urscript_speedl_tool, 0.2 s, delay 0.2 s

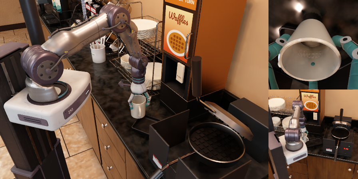R 11 641 854, 0 100 0, 73 0 68, 68, tips 0 -45 123, 34 20 123, -33 19 123. Camera 747, -1 55 84, 100 2 0

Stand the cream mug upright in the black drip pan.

speedl(in_tool([-0.186, 0.007, 0.001, 0.00, 0.00, 0.00]), a=5)
rq_move(141)
set_thumb([0.000, 0.000, 0.000])
set_index([0.000, 0.000, 0.000])
set_middle([0.000, 0.000, 0.000])
